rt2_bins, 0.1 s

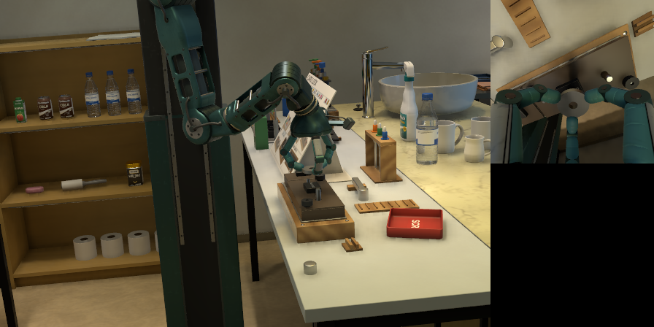R 222 298 940, 0 0 -100, 57 -82 0, 40, tips 0 -28 136, 25 14 136, -25 14 136. Base. Camera 1694 57 1373, -96 5 -26, 7 100 -7

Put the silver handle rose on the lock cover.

0 128 128 128 128 128 128 211 128 128 128 128 128 128 128 128 128 145 128 128
